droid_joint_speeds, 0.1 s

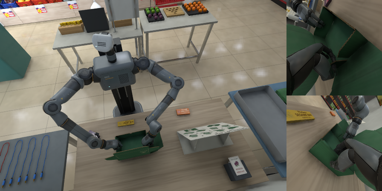R joints 77 67 -120 98 5 20 44, 525 -135 834, 22 12 -97, 2 99 13, 13, tips 16 34 123, 25 64 124, 6 63 124, -14 43 57. L joints 56 58 -81 105 61 -32 -31, 583 111 828, 42 15 -90, -3 99 15, 0, tips 16 -35 108, 24 -50 108, 6 -45 63, -14 -43 56. Torso joints 675. Base. Camera 846 36 1975, -54 12 -83, 26 96 -4

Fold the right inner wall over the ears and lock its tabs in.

[0.61, -0.26, -0.59, 0.12, -0.16, -0.42, 0.52, 1.00, 0.000, 0.019, -0.008, 0.000, 0.000, 0.000, 0.000, 0.000, 0.000, 0.000, 0.000, 0.000, 0.00, 0.00, 0.00, -0.01, 0.01, 0.00, -0.01, 1.00, 0.000, 0.000, 0.000, 0.000, 0.000, 0.000, 0.000, 0.000, 0.000, 0.000, 0.000, 0.000, 0.000, 0.000, 0.000, 0.00]
